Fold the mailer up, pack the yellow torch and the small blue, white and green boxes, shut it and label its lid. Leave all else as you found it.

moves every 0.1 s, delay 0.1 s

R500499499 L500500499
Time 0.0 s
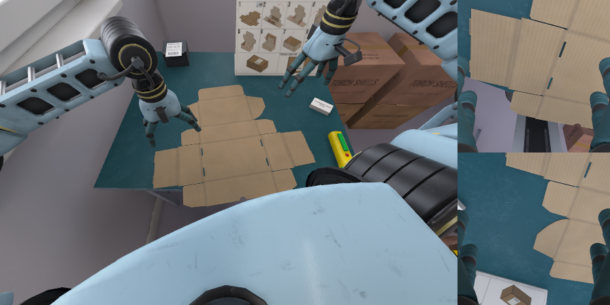C563 R555577344500600500408500461112t519434631i519566631m481566631r481434631e610542295 L460593313500600500592500539112t519566631i519434631m481434631r481566631e400548267 E477563

hold
hold
hold
R499499498 L499499498
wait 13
L499500501500497500500
L497501508500480500500
L494503516500460500500
L492504522500444500500
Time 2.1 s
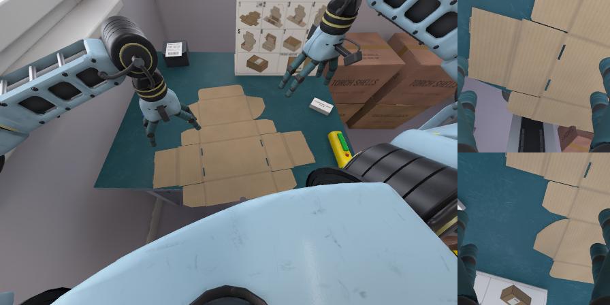C563 R555577344500600500408500461112t519434631i519566631m481566631r481434631e610542295 L460593315500600499588500548112t519566631i519434631m481434631r481566631e400548268 E477563

L491504525501437500500
L491504525501435500500
L491504525501435500500
L490505526501434500500
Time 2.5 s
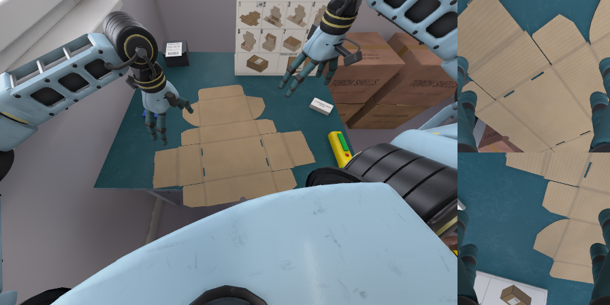C563 R555577344500600500408500461112t519434631i519566631m481566631r481434631e610542295 L457594323500600499538500592112t519566631i519434631m481434631r481566631e403548269 E477563

L490505526500434500500
L490505526500434500500
L491504526501434500500
L491504526501434501500
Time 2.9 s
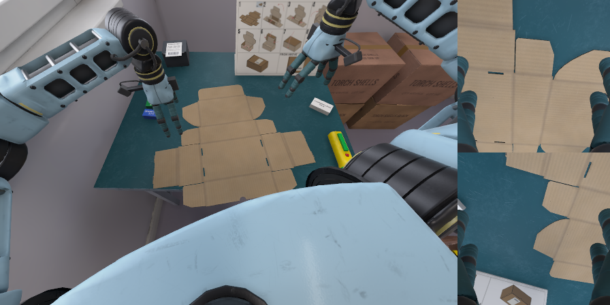C563 R555577344500600500408500461112t519434631i519566631m481566631r481434631e610542295 L454596333500600499458501591112t519566631i519434631m481434631r481566631e407549272 E477563

L491504526501435501500
L490505526501435500500
L491505525501435500500
L491505525501434500500
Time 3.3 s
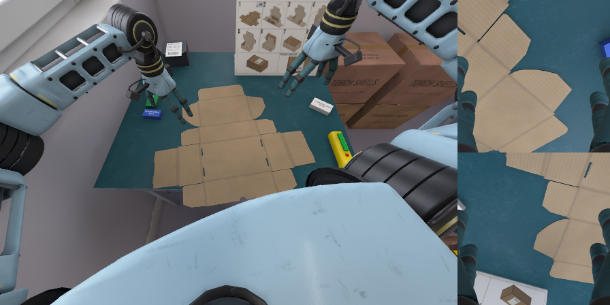C563 R555577344500600500408500461112t519434631i519566631m481566631r481434631e610542295 L451598342500600500408500540112t519566631i519434631m481434631r481566631e412549275 E477563

L491504524501437500500
L493503517501454500500
L496501509
hold
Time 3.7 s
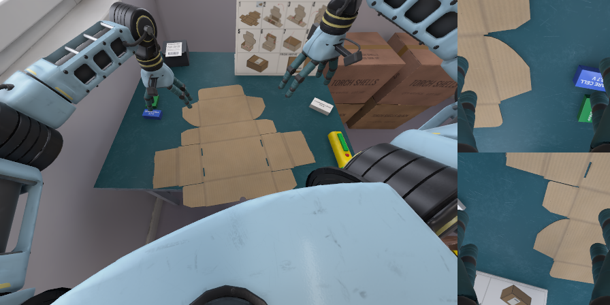C563 R555577344500600500408500461112t519434631i519566631m481566631r481434631e610542295 L449599348500600500401500487112t519566631i519434631m481434631r481566631e417549277 E477563

hold
hold
L499499499500500500500
hold
hold
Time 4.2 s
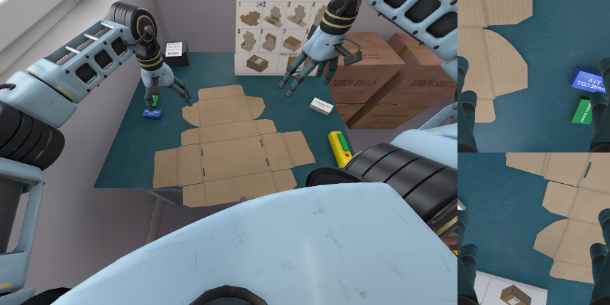C563 R555577344500600500408500461112t519434631i519566631m481566631r481434631e610542295 L449599348500600500401500483112t519566631i519434631m481434631r481566631e418549278 E477563

L500500498
R499499499
R497499500502499497500
R494497502504497492500
R487496504507494486500
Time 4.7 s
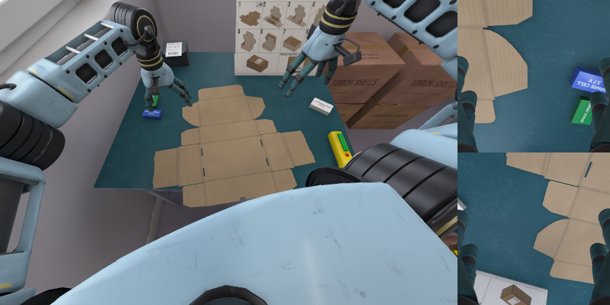C563 R555577345501600501408501461112t519434631i519566631m481566631r481434631e610542295 L449599348500600500401500483112t519566631i519434631m481434631r481566631e418549278 E477563

R478495506509491480500e475466523
R465497506512486476500e464463531
R450502504514480474500e451463538
R433509498516473475500e437467543
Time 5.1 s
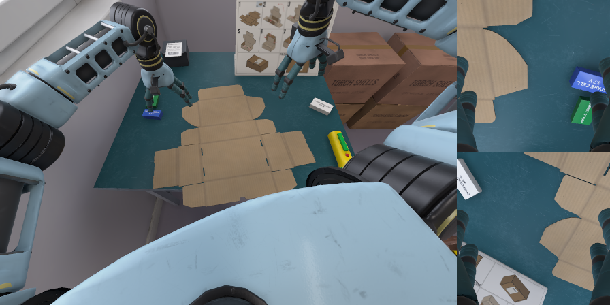C563 R548576347522597512416525453112t519434631i519566631m481566631r481434631e603532301 L449599348500600500401500483112t519566631i519434631m481434631r481566631e418549278 E477563

R418518489516467477500e424476546
R406528475514462481500e413486545
R399537459511458487500e406499540
R398543441507456493500e405512533
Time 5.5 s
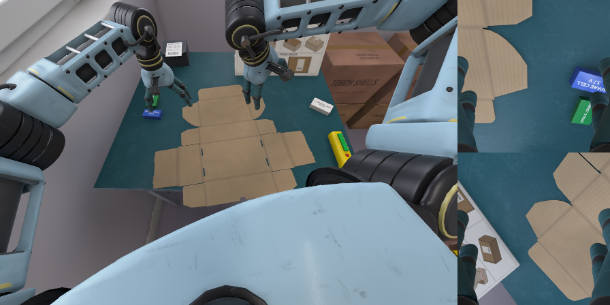C563 R523581345538584538446554435112t519434631i519566631m481566631r481434631e581523315 L449599348500600500401500483112t519566631i519434631m481434631r481566631e418549278 E477563

R404545427503457499500e407523523
R415542418499460503500e417529515
R430536417495465506500e430531507
R446528424494471507500e443529501
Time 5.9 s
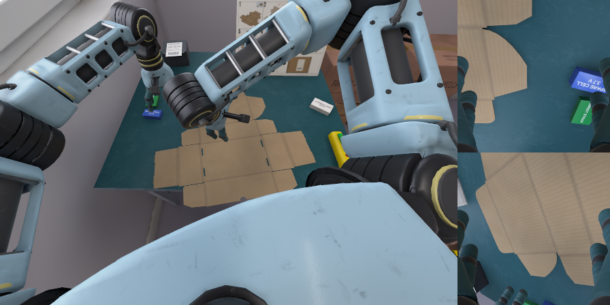C563 R493595324520581555482558421112t519434631i519566631m481566631r481434631e551527324 L449599348500600500401500483112t519566631i519434631m481434631r481566631e419549278 E477563

R463520439494478506500e460524499
R478512459495486504500
R490505478
R496502491498497502500
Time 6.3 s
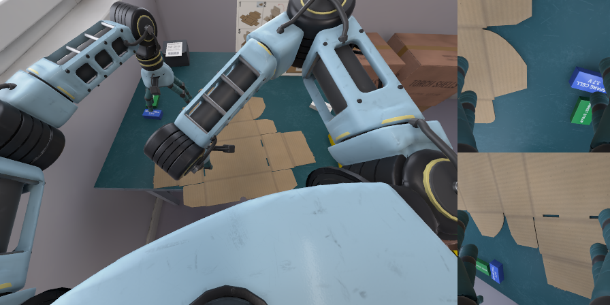C563 R480602305503585553499553415112t519434631i519566631m481566631r481434631e534535324 L449599348500600500401500483112t519566631i519434631m481434631r481566631e419549278 E477563

R499500497
hold
hold
L500499499
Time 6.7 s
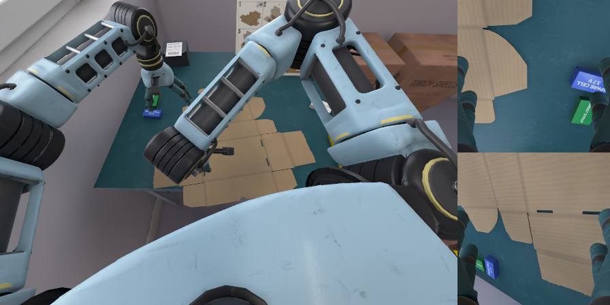C563 R480602304501585552499552415112t519434631i519566631m481566631r481434631e534536324 L449599348500600500401500483112t519566631i519434631m481434631r481566631e419549278 E477563

hold
R501499499
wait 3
B498499500
B491496500
B478491499
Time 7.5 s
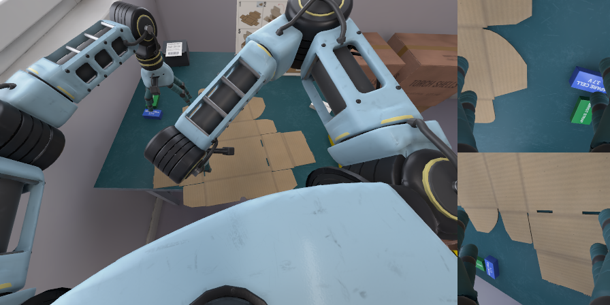C563 R480602304501585552499552415112t519434631i519566631m481566631r481434631e534536324 L449599348500600500401500483112t519566631i519434631m481434631r481566631e419549278 E477563

B464486499
B452482498
B445479498
B443478498
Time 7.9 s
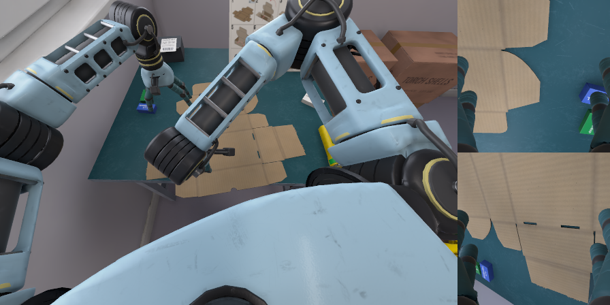C563 R481601303501585552499552415112t519434631i519566631m481566631r481434631e535535324 L450599348500600500401500483112t519566631i519434631m481434631r481566631e419549277 E477563

B446478498
B452481498
B461485499
B474490499
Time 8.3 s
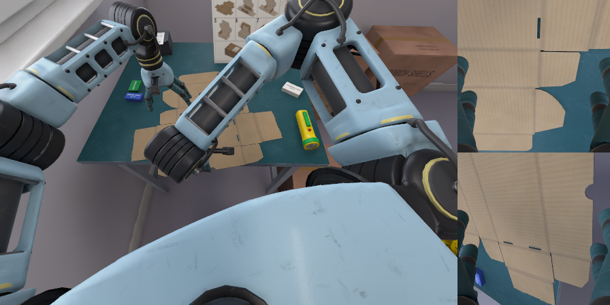C563 R480601304501585552499552415112t519434631i519566631m481566631r481434631e533536325 L449599349500600500401500483112t519566631i519434631m481434631r481566631e418549279 E477563

hold
hold
hold
hold
